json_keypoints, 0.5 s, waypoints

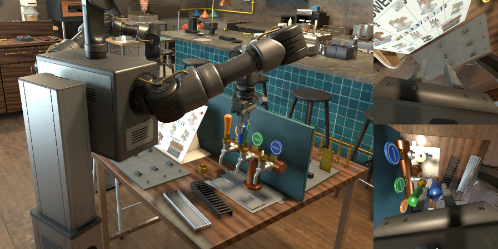R 472 -299 306, 0 0 -100, -100 1 0, 30. L 610 261 312, 0 0 -100, -86 -51 0, 44. Base. Camera -696 -880 817, 76 54 -36, 59 -81 2
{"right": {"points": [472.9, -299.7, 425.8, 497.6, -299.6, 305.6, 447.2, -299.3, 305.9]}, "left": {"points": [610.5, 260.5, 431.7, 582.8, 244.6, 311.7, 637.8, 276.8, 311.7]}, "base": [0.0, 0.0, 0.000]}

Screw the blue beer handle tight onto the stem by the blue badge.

{"right": {"points": [503.0, -376.3, 455.6, 521.8, -369.0, 335.5, 482.9, -383.5, 335.7]}, "left": {"points": [610.5, 260.6, 431.7, 582.8, 244.6, 311.8, 637.9, 276.9, 311.7]}}
